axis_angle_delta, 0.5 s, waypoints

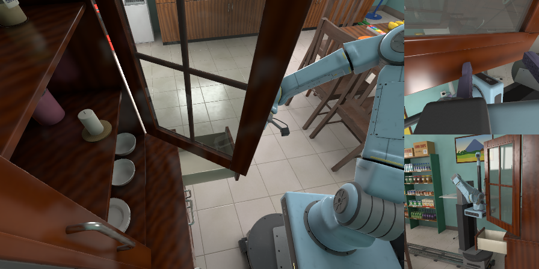R 332 -217 1004, 40 78 -48, 12 -57 -82, 72. Base. Camera 454 183 1542, 6 -61 -79, -100 -9 -1

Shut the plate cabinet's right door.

position: 6.1 11.1 0.1; rotation: -0.06 -0.01 1.00 0.6
